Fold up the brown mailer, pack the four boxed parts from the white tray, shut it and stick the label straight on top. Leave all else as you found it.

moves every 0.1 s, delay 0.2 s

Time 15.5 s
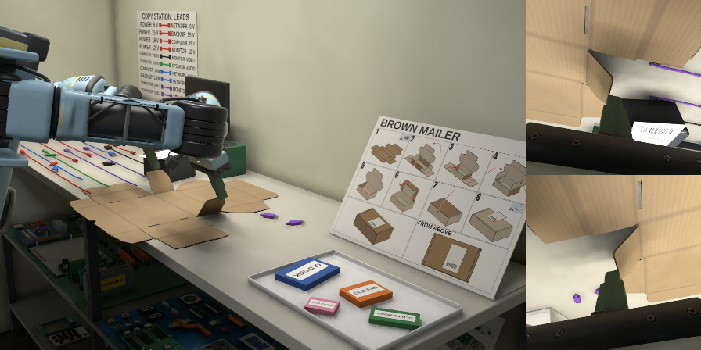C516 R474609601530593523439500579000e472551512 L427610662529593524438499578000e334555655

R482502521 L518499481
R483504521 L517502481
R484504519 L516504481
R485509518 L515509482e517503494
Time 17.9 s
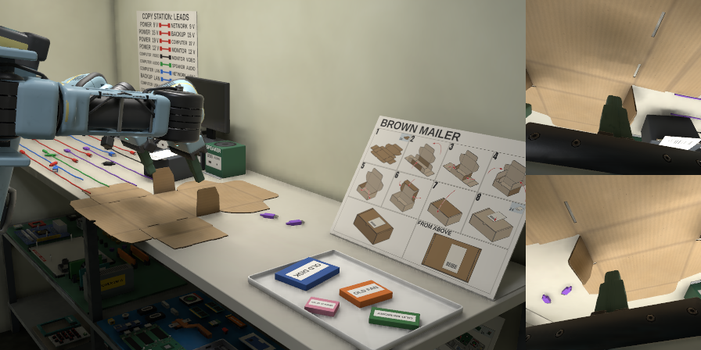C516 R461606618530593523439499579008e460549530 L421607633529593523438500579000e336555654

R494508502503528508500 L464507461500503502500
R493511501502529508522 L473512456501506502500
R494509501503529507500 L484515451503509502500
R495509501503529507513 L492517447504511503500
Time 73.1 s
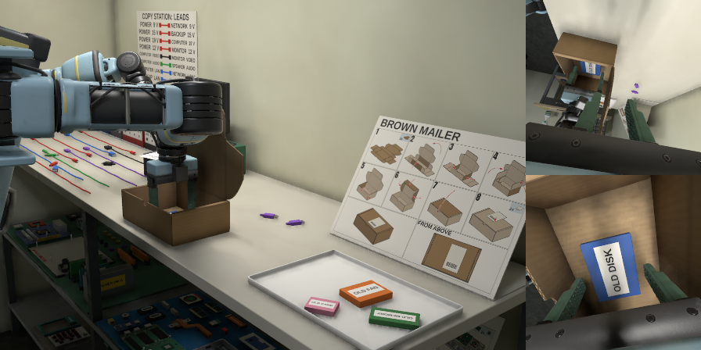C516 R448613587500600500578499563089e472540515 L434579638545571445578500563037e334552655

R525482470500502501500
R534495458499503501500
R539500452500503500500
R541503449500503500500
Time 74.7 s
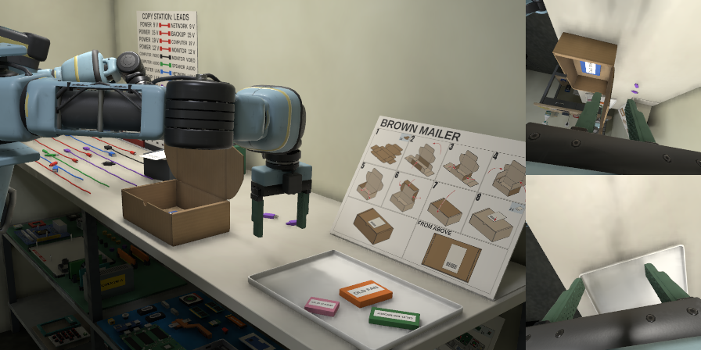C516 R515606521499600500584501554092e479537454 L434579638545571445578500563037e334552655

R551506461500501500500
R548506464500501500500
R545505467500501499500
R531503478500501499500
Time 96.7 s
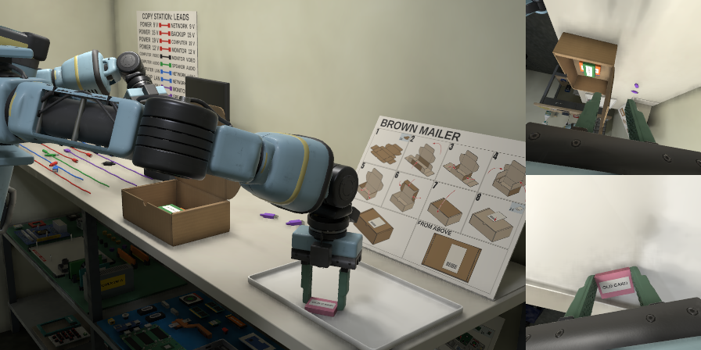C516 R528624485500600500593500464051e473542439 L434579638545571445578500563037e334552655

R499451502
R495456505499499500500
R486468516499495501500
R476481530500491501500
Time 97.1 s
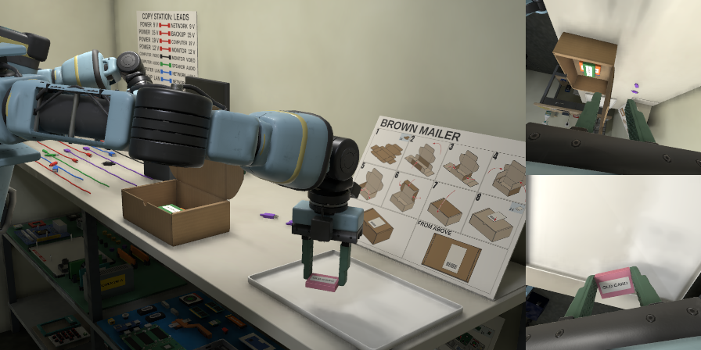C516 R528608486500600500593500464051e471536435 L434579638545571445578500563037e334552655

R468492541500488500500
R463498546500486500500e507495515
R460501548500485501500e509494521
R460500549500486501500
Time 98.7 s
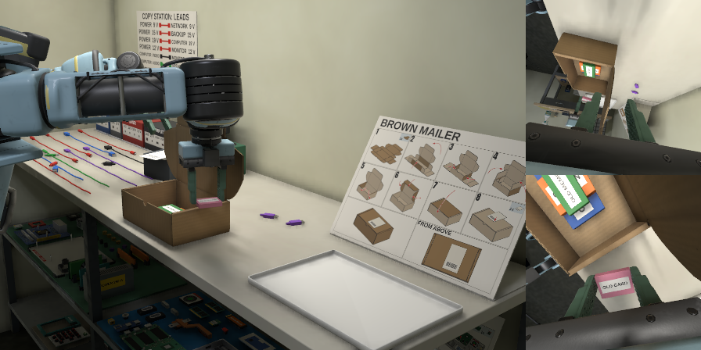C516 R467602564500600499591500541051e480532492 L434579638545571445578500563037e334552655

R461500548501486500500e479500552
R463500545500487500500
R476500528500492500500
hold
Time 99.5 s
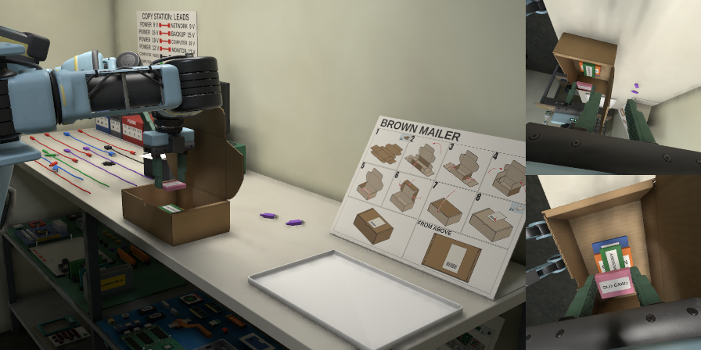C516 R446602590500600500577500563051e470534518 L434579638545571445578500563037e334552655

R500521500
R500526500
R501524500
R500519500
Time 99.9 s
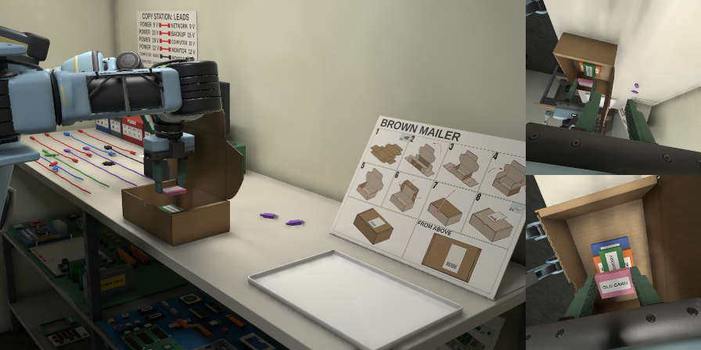C516 R446610590500600499577500563051e470538518 L434579638545571445578500563037e334552655

R500514500500500500514
R500507500
hold
R500500500
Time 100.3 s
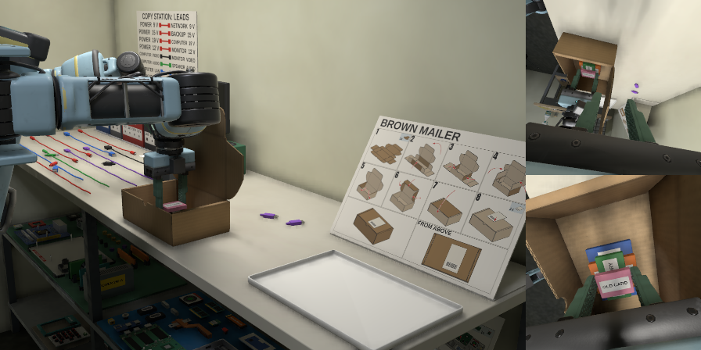C516 R446616590500600499577501563065e469541519 L434579638545571445578500563037e334552655

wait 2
R501478498 L499500500
R505458494501500501494 L498500500
R516458481506500504500
R526471466510500508494 L499501499
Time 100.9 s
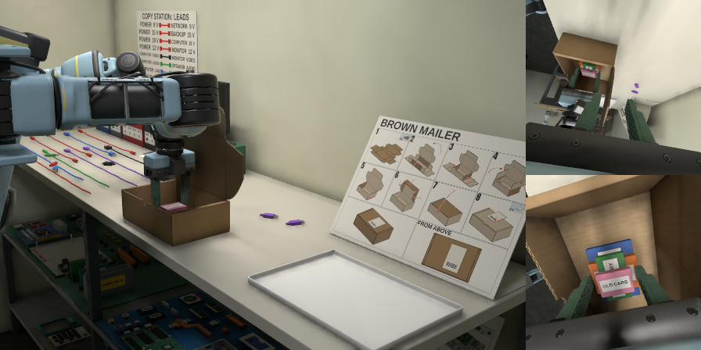C516 R447607589500600500577500563059e471536516 L433579638545571445578500563037e334552655

R534477457512500511500e528495426 L500500499500500501500
R536478455512500511494
R537478458513500512500
R538478463514500513494
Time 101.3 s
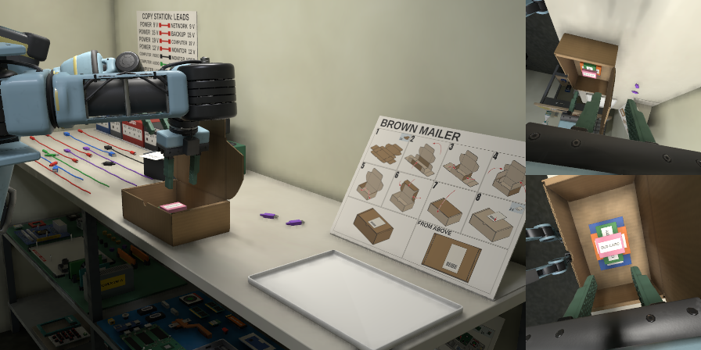C516 R458597574488598515578500563047e481534487 L433579638544571445578500563037e334552655

R539479470517500515500 L500501500
R540478478519500517494
R541477486520500517500
R540478496519500516500
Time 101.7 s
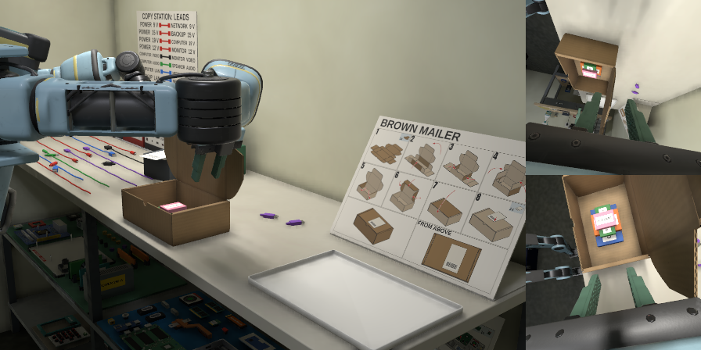C516 R474587559469588537578500563035e480539460 L433579638545571445578500563037e334552655

R538484513512500510500e502505514
R533491526
R519495522
R506500509
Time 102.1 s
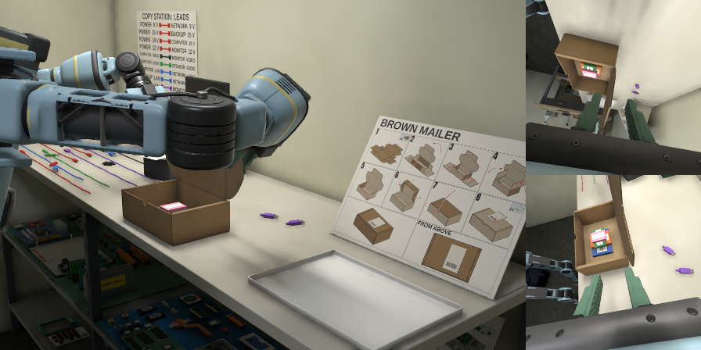C516 R493578562455570555577500563035e481542463 L433579638544571445578500563037e334552655

L500499499
hold
hold
hold
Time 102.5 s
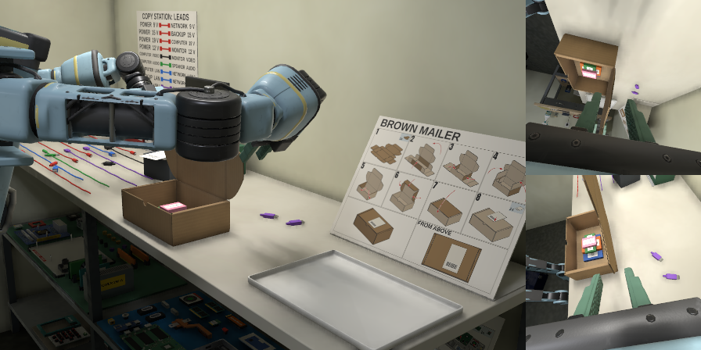C516 R494578564455571555577500563035e481542466 L433579638544571445578500563037e334552655

hold
hold
R500500501
L500500501
hold
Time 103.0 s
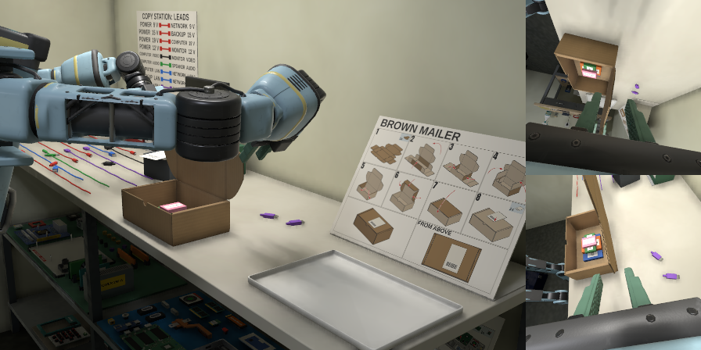C516 R494578564455571555578500563035e481542467 L433579638544571445578500563037e334552655

hold
R502500502500499500500
R503501505500497500500 L501501498500500500497
R495507513 L509507490
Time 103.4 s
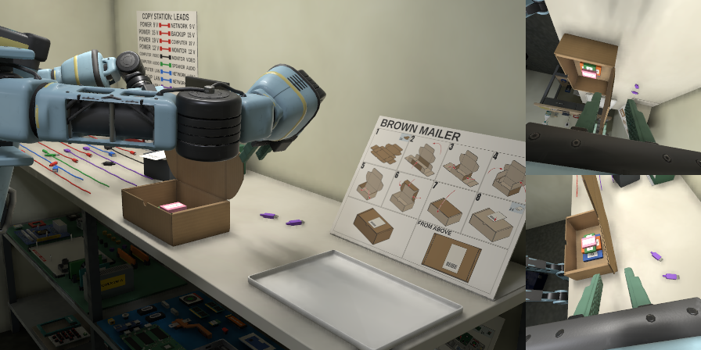C516 R495578564455571554577500564035e481542467 L433579638544571445578500563037e334552655

R484514521500499500489 L517513481500500500490
R478518526 L522517475
R478517525 L522516475
R485510516 L514511484
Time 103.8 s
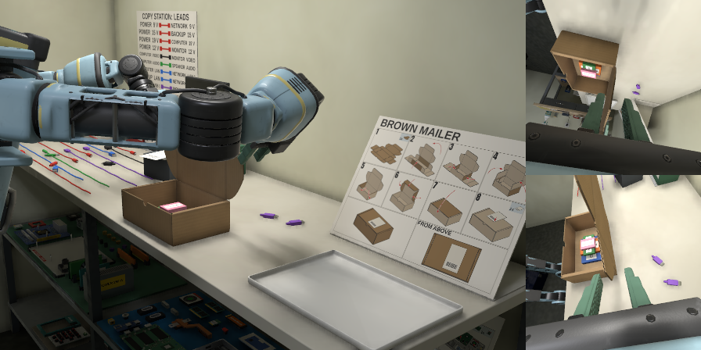C516 R489583573454571553576500565024e481544474 L439584631544571445578500563024e339555654

L505504494
hold
R500500499500500500477 L500500500500500500476
hold
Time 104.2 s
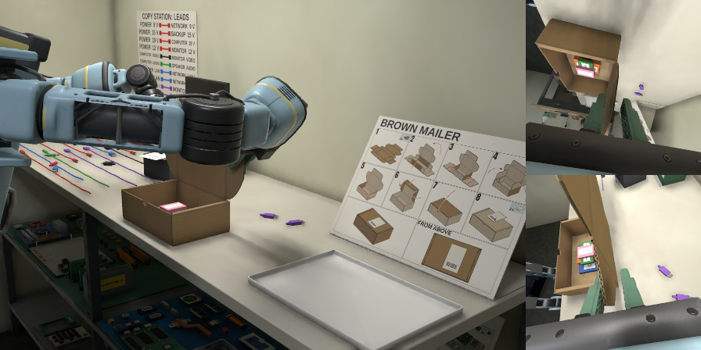C516 R486586577454571553576500565024e481546476 L443587627544571445578500563024e342557653

hold
hold
hold
hold
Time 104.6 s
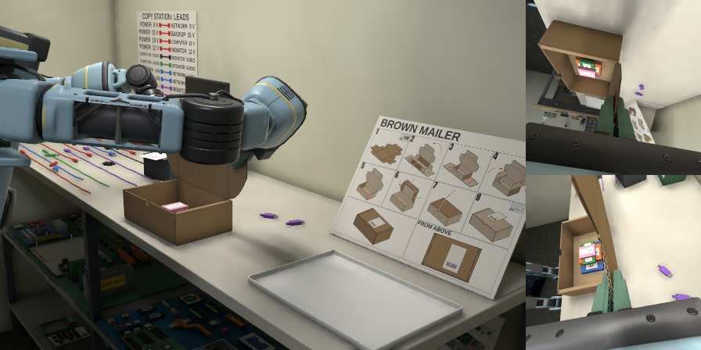C516 R486586577454571553576500566003e481546476 L443587627544571445578500563002e342557653

hold
hold
R501500499
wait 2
R499500498500512500500 L498500499500488499500e484496504
R497500496499524500500 L496500497500476499500
R495501495499529500500e500485468 L495500495501472500500
R495501496499530500500e499480473 L496500495500471500500
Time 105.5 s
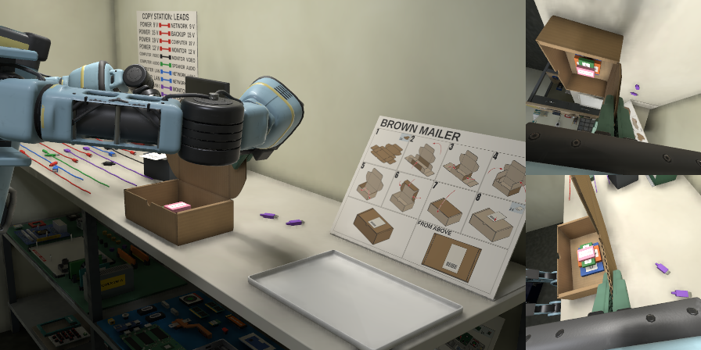C516 R485586576464571561585500552002e481545469 L442587626553571454566500575002e337555654

R496501497498528500500 L497501496500472500500
R496501498498525501500 L498500496500475500500e493501501
R497502499498524501500 L499500497500477500500e499506499
R496502498498523501500e500494499 L499500497500477500500
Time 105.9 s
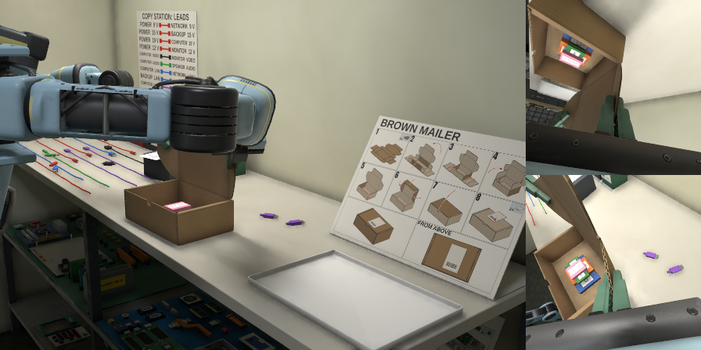C516 R482586575493570571600500510003e480537460 L441587623568571481527500596002e330554656

R496502499498524501500e500504503 L500500497500476501500
R497502499498525501500e501508508 L500501496500475500500
R497503500498526501500 L500500496501474500500
R496503501498530500500 L501500496501470500500
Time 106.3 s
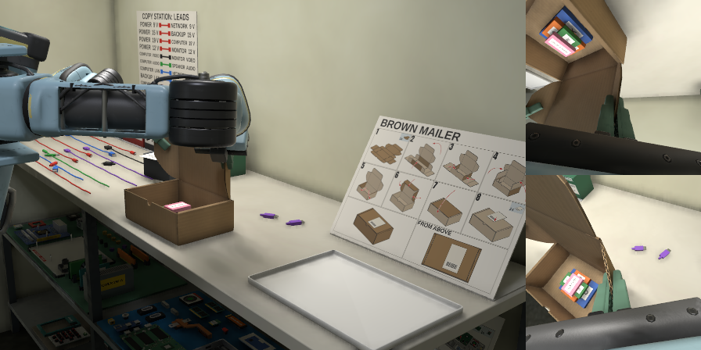C516 R480585575518570569597500475003e480537460 L441587621571571506492501600002e334557654

R496502502498535501500 L502500496500466500500
R496502502498534501500 L503500496500467500500
R497503502498531501500e499502544 L503500497500469500500e543505482
R498503501498527501500 L502500498500473500500
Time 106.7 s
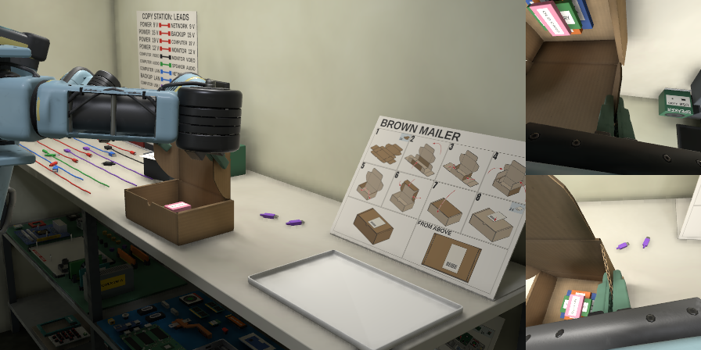C516 R477585577547570554575500434003e481541474 L442587619560571537448500585002e349562649

R499503501498523501500 L502500499500477500500
R500503500498515501500 L501500500500486500500
hold
L499500502501498501500
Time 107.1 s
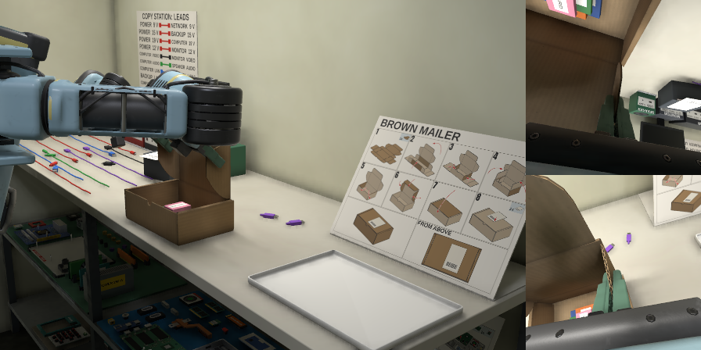C516 R476585578559570540556501417003e480542488 L443587617549571551427501569002e362563642

hold
hold
R504503495498488501514 L497500505500512500514
R506503493498474501516 L495501507500526500516
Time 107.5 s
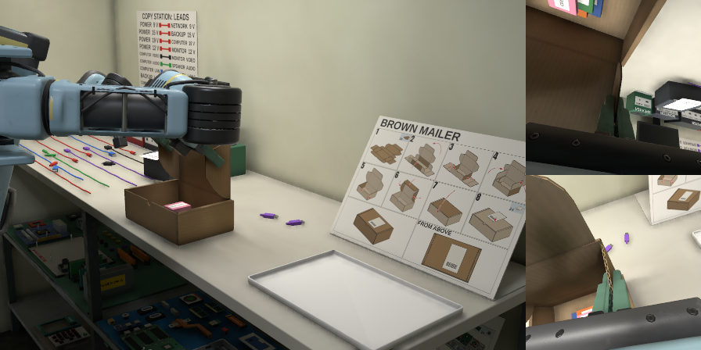C516 R476585578559570540556501417003e480542488 L443587617549571551427500569002e362563641

R506501495499467501500e503494450 L496501506501534501500e452490524
R505500495500464501506e500491452 L496500505501536501506e451486521
R506498492500464501500e497489456 L493498506500536500500
R505495488500467501500e496485461 L488496506499534500500
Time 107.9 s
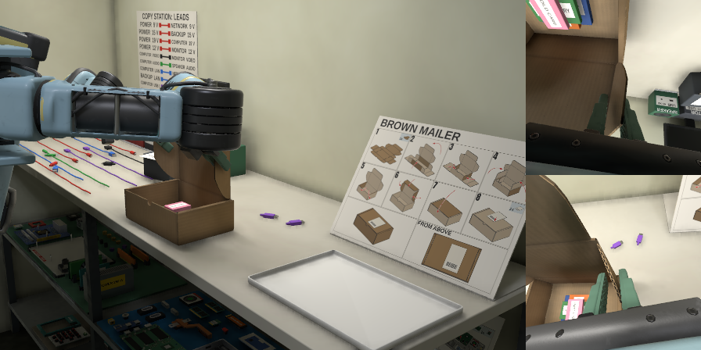C516 R479586575532571563589500455025e481540469 L440587621567571522470499595024e344560651

R504488480501472500500e494483462 L480490507499529500500
R505485472501476500500 L473486508500524500500
R508485472500478501500 L474485510500522500500
R511488477500480501500 L479488513500520500500
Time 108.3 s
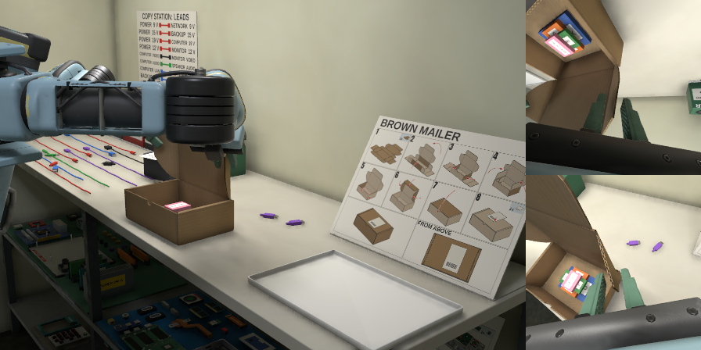C516 R481582567508571570599500490025e478534452 L433583624570571496506500600024e324553656

R514492486500479501491e497509491 L488492516499521500491
R516496497500476500500e503518509 L499496517499524500500
R517500505500473500500e507521524 L507499518500526500500
R514505511500474500513e509519534 L512505514500525500513e526511499
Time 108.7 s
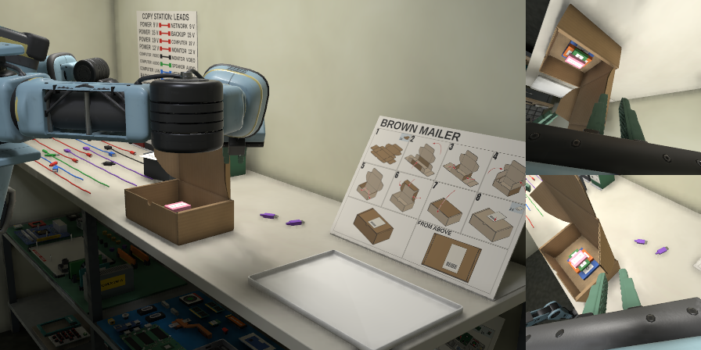C516 R487578561485571569598500521016e477537448 L427579630566571473538500593015e316549657

R511508518501477500500e508513540 L519508509500523500500
R508513522501480500524 L522514505500520500527
R508515523500481500500 L524514505501519500500
R506511519500485500500 L520512504501515500500
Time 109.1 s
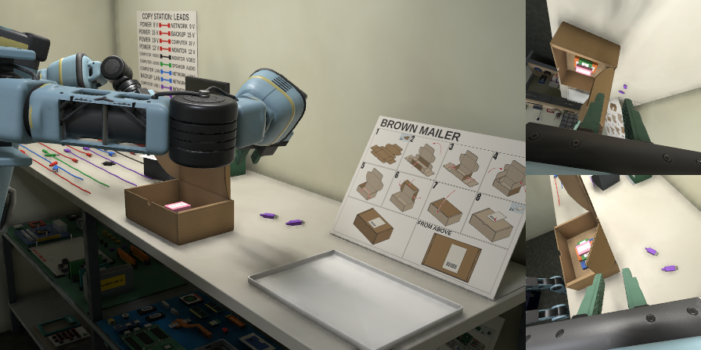C516 R493583568460571558583501556042e481544464 L436583635551571451569501572042e330554656

R503507510
R501502502500498499500
R499499499 L499499500500500500500
hold
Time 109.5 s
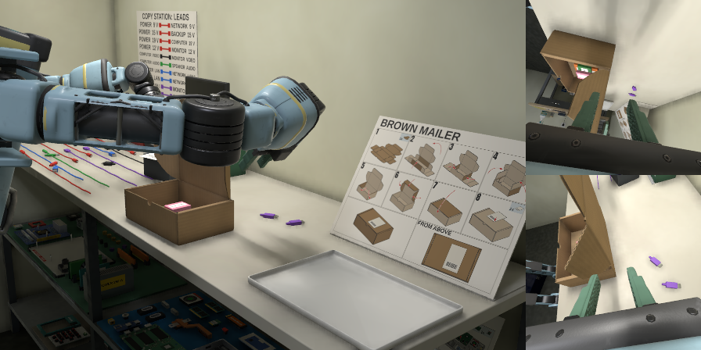C516 R494585572454571554576500565042e481546475 L440585635546571446576500565042e339555654

L501501500500500500500
hold
R499500500500500500515 L500500499500500500515
R493500505502500501500 L503500492499499499500
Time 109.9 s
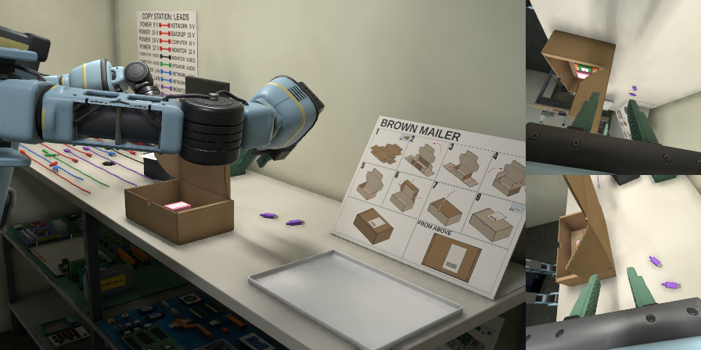C516 R494585572454571554576500565042e481546475 L440586636546571446576500565042e339555654

R487500510503500503500 L506500484498499497500
R483500510504499504500 L506500481496499496500
R481500507505499504500 L504500481495500496500
R481500507505500504500 L505500480495500496500
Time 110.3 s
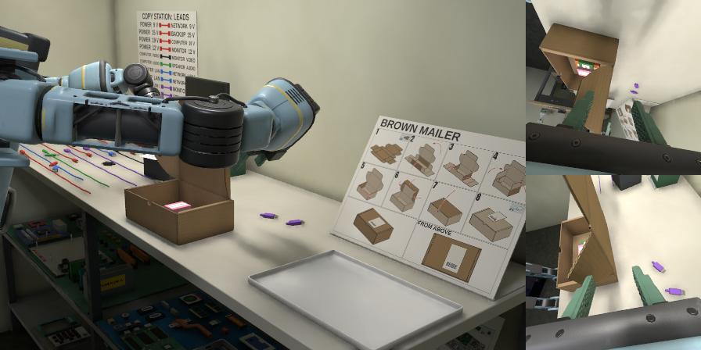C516 R488585576451566557576500565057e481547476 L442586629549566444575500566057e339557653

R481500509505501505500 L507500479495500495500
R483500511505500505500 L510500481494500495500
R487500513505500505500 L512500485494500495500e505507496
R489500515505500504500 L513500488495500495500
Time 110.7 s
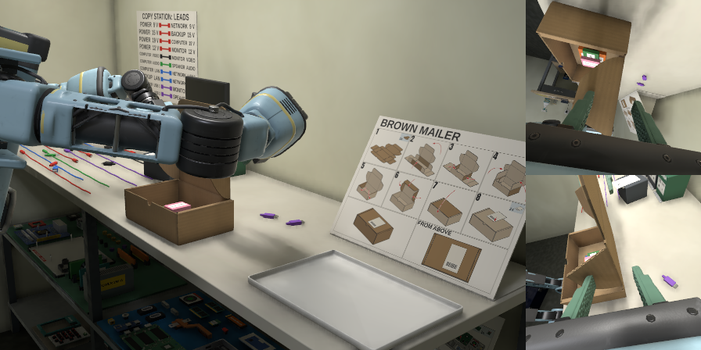C516 R482585579447560561576500565057e480551474 L444586622553559439576500565057e339562652

R491500515504500504500 L514500490496500496500
R493500515504500504500 L514501492497500497500
R495500514504501503477 L513500494497500497476
R495501507 L506500494
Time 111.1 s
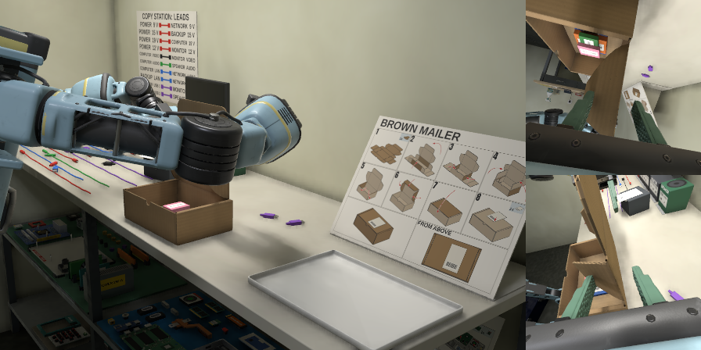C516 R478585585444552564576501565057e480554478 L450586617556552435576500565058e343564650

R494501500501500501469 L499500495499499499460
R497500499500500500500 L498500497500499500473
R501500502500500500490 L502500500500500500490
R504500503500500500492 L504501502500500500492
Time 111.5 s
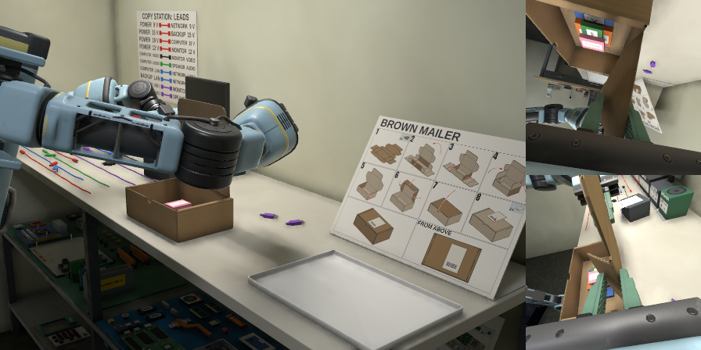C516 R476585587443550566576500565017e479556479 L451586615557550435575500566016e343566649

R503500503500500500494 L503501503500500500491
L501500502500500500485
hold
R501500500
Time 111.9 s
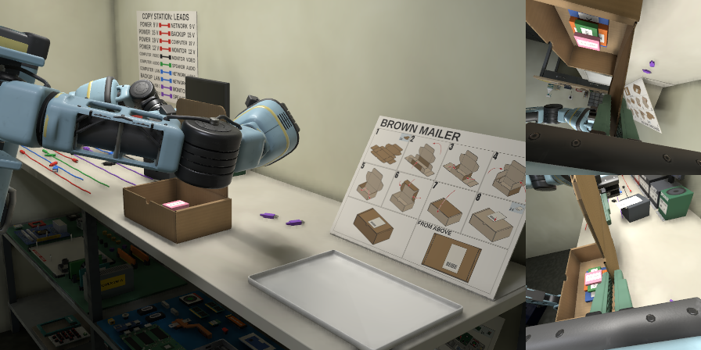C516 R477585588443550565575500566006e479556480 L452586616556550434576500565009e345566649

L501500501
R501500500500501500490
hold
hold
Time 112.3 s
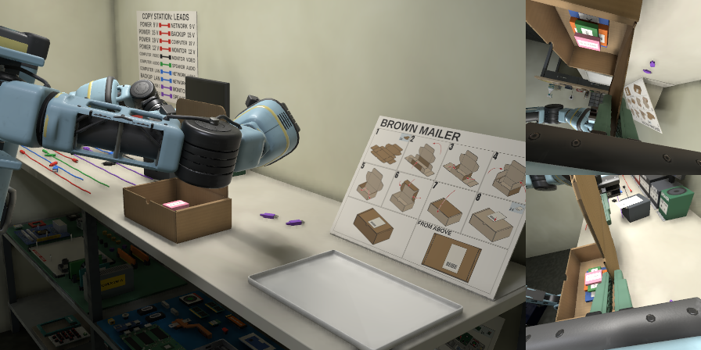C516 R477585588443550565575500566005e479556480 L452586616556550434576500565008e345566649

hold
R497500502500502500521
R494500503499502500535
R498500495497502498500
R506500486496501496515
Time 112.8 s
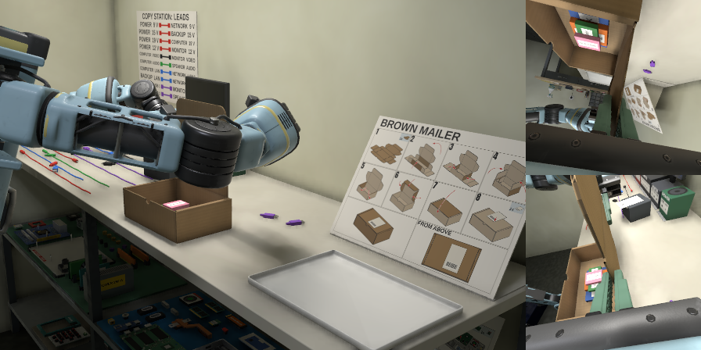C516 R476585588443550565575500566021e479555480 L452586616557550434576500565008e345566649

R514500481494500494500 L500500499
R518501479492500493488e504482491
R524499474490500491500
R527497471488500489478
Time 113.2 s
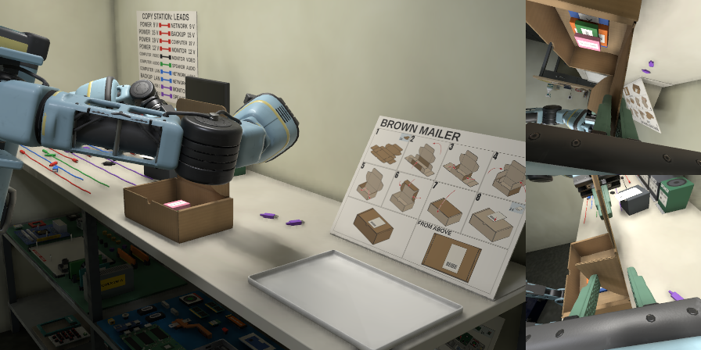C516 R480585582447558562576500565043e481550476 L452586616557550435575500566008e345566649

R522480487484500486500
R513464506480500483490
R506455518478499481500
R502459522478499481500
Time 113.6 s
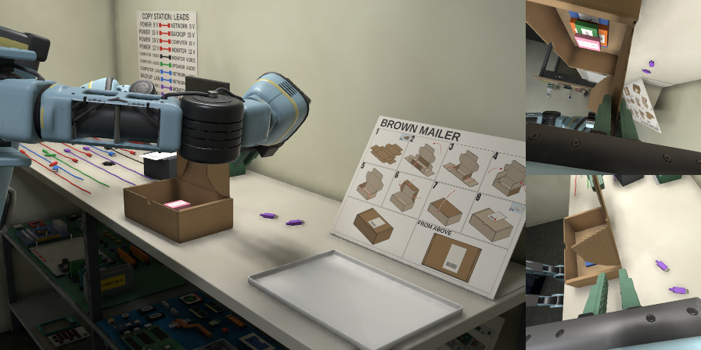C516 R490577575462581545576500565006e482537479 L452586616557550435576500565008e345566649

R490469528482500484500
R477479535486500487494
R469488539487500489500
R465491542488500489500
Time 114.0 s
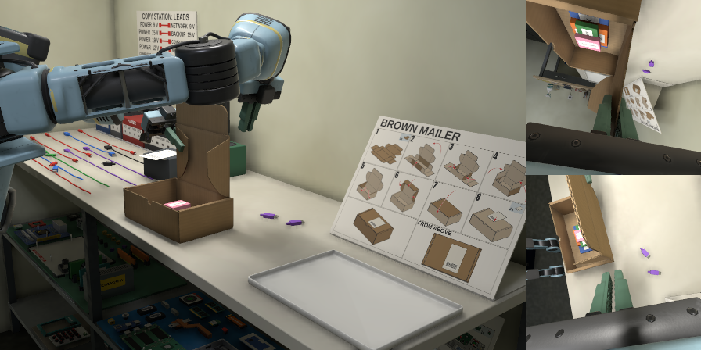C516 R488564584481596522576500565000e476521502 L452586616557550435576500566008e345566649

R463493543488500489500
R465492539489499490500
R478495524493500494500
R492498508
